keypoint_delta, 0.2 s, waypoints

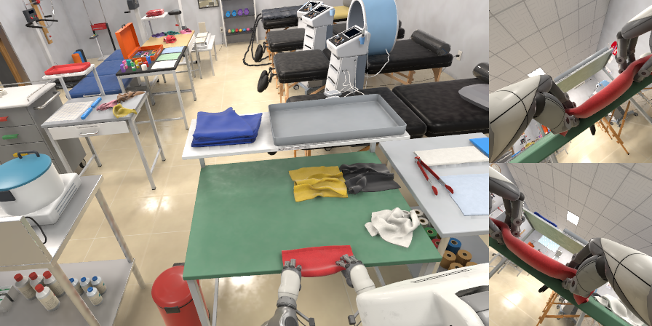R 257 1011 739, -21 51 83, -14 -86 49, 7, tips 16 37 134, 26 59 137, 6 60 137, -12 55 133. L 92 1010 737, 19 51 84, -13 86 -49, 5, tips 16 -35 135, 26 -55 136, 5 -57 136, -12 -52 131. Base. Camera 1028, -6 57 82, 99 10 0

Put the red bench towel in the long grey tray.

R500480504502504497504516493t505538482i494475489m499485492r501492496 L500481504500504497499514493t505459482i493523489m501513493r501505497
